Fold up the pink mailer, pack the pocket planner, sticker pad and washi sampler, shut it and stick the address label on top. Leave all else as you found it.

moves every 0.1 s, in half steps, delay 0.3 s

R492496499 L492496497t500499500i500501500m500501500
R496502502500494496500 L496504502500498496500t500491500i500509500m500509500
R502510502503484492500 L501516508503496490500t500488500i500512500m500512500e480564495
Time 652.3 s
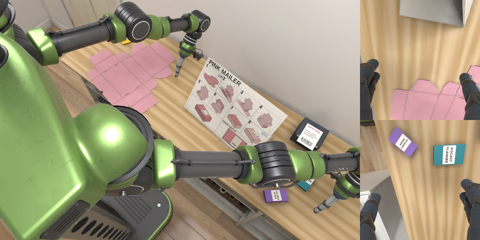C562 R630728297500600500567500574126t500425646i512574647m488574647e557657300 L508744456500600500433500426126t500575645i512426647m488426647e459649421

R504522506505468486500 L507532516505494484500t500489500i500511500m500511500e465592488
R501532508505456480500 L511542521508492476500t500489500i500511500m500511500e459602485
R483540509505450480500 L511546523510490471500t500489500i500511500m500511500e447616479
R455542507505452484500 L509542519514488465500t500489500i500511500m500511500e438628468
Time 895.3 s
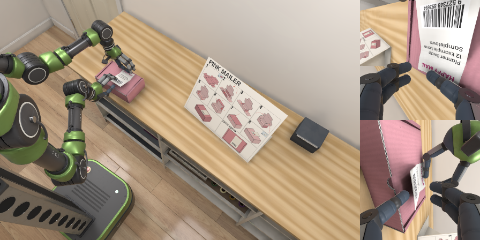C562 R415753435551540576523408533031t500476645i512524647m488524647e402717314 L434756459561568460444573538026t500520645i512478646m488478646e350699415

Rt500499500 Lt500532503
hold
R500502504
R502502506 Lt500533502
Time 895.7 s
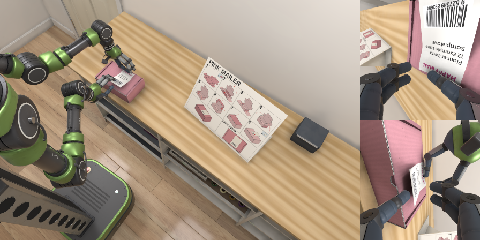C562 R415753435551540576523409533032t500475646i512524647m488524647e402717314 L435756459561568459444573538026t500521645i512478646m488478646e350699415

hold
hold
Lt500533502
R500502502 Lt500534502
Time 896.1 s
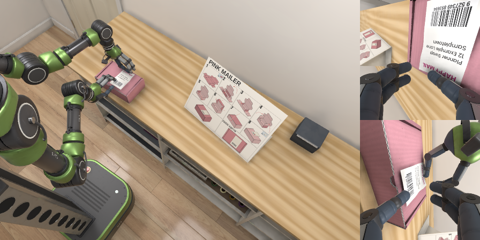C562 R415753436551540576523409533032t500475645i512524647m488524647e402717314 L435756459561568459444573538027t500521645i512478646m488478646e350699415

hold
R502500500 L494522500
R513490483 L496506498
R529478462 L498488496t500534502
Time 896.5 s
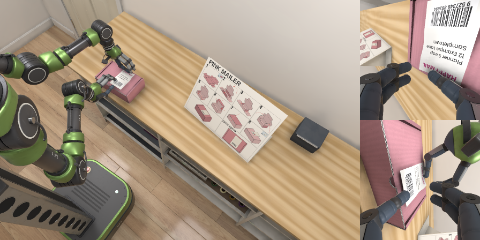C562 R415753436551540576523409533032t500475645i512524647m488524647e402717314 L435756459561568459444573538027t500522645i512478646m488478646e350699415

R552466439 L507484480
R573458425 L516490465
R588458413 L516506463t500523500
R596460408 L512522467t500516500
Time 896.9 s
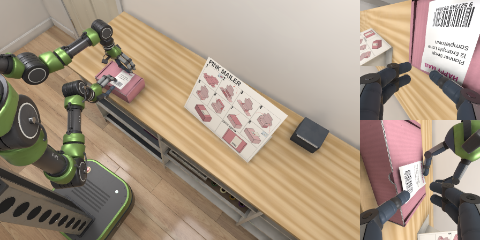C562 R419750431551541576523409534032t500475645i512524647m488524647e402717309 L436753458561568459444573538036t500531647i512478646m488478646e350699414

R598466408 L506534476t500510500
R598472412 L503536482t500506500
R585482425 L501524484t500505501
R570490440 L495506484t500506502
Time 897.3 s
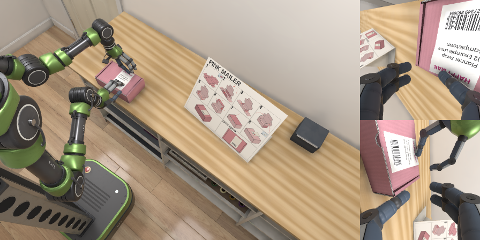C562 R433744417550541576523409534032t500475645i512524647m488524647e400716296 L437752456561569461443572539043t500538647i512478646m488478646e350700412

R544494463 L466500468t500506502
L433500454t500505502
R505498490 L429510455t500502501
L446516468t500501501
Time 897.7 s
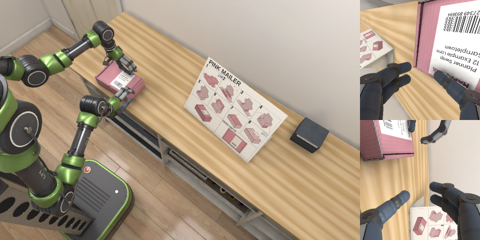C562 R445742407550541576523409534032t500475645i512524647m488524647e393714289 L437753454560569460443572539037t500532647i512478646m488478646e349701411

L471522482t500499500
L486522493t500499500
L494510494t500501500
L497492488t500503500
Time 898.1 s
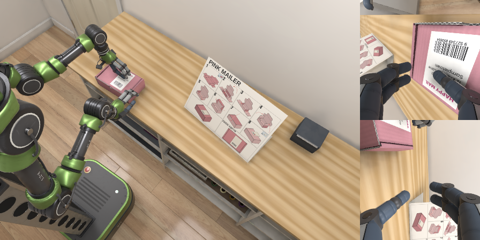C562 R446741406551541576523409534032t500475645i512524647m488524647e393714289 L428755448561568460444573539033t500527647i512478646m488478646e341707405

R500500498 L493486453
L489488419
L489500419t500499499
L492512441t500497499
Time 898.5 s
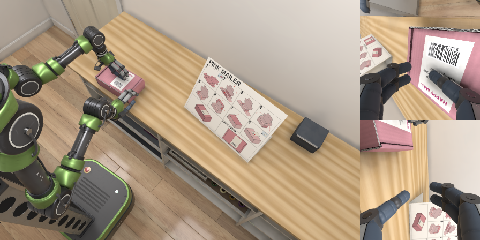C562 R446742406551541576523409534032t500475645i512524647m488524647e393714289 L427755448561568459443573538030t500525646i512478646m488478646e340708404

L496520474t500496499
L499520492
L498502500
L492486503
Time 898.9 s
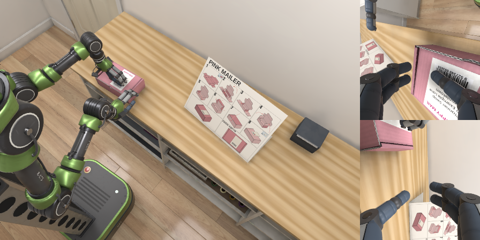C562 R446741406551541576523409534032t500475645i512524647m488524647e393714289 L426755437561568459443573538030t500525646i512478646m488478646e336711397

L467480520t500503501
L440484536
L437498538t500501500
L454512527
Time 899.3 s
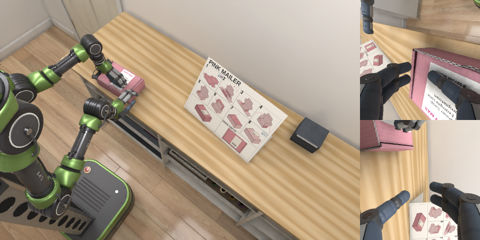C562 R446742406551541576523409534032t500475645i512524647m488524647e393714289 L426756437560568459443573538027t500522645i512478646m488478646e336711397

L477518513
L492518503
L498500500
L498480500
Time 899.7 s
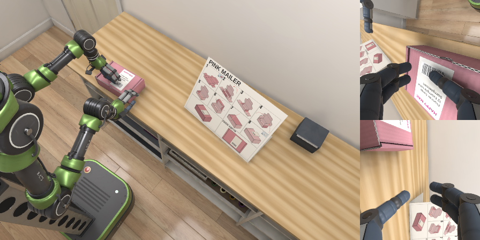C562 R446742406551541576523409534032t500475645i512524647m488524647e393714289 L417756442561568459443573538029t500524645i512478646m488478646e332712398

L489462509t500502501
L477450523
L466446530
L462448532
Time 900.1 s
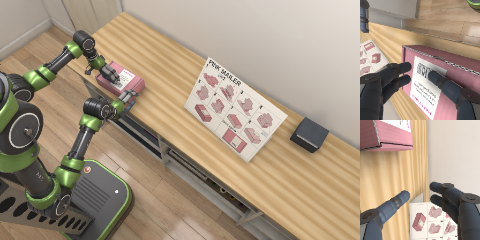C562 R446742406551541576523409534032t500475645i512524647m488524647e393714289 L416754443560568459443573538028t500523645i512478646m488478646e332712398

L470462524
hold
hold
hold
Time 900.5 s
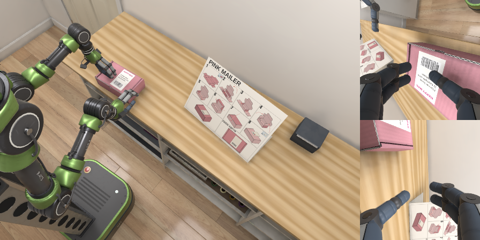C562 R446742406551541576523409534032t500475645i512524647m488524647e393714289 L411747448561568459443573538028t500523645i512478646m488478646e332712400

hold
hold
hold
R498498496
hold
